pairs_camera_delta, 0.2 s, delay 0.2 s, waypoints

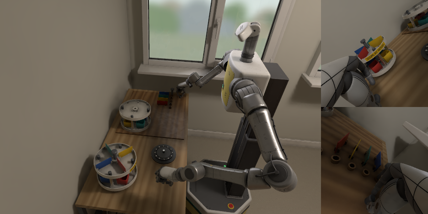R 185 -110 1990, -2 80 60, -93 -24 29, 8, tips 16 34 134, 17 68 136, 7 47 80, -11 43 71. L 15 390 1122, -22 74 64, 90 41 -17, 12, tips 16 -31 122, 18 -72 124, 7 -47 80, -11 -43 71. Base. Camera 1129, 2 -80 -59

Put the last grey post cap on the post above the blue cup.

R: position x=+0 y=+3 z=+1 rotation rx=-0.5 ry=-0.5 rz=-0.2 grip=-6 thumb thumb_x=+1 thumb_y=+3 thumb_z=+0 index index_x=+0 index_y=-3 index_z=+0 middle middle_x=+0 middle_y=+0 middle_z=+1 ring ring_x=+0 ring_y=+0 ring_z=+0 | L: position x=+0 y=+1 z=+0 grip=+1 thumb thumb_x=+0 thumb_y=+1 thumb_z=+0 index index_x=-1 index_y=+1 index_z=+0 middle middle_x=+0 middle_y=-1 middle_z=+0 ring ring_x=+0 ring_y=+0 ring_z=-1 | base forward=+0 left=+0 turn_left=+0.0
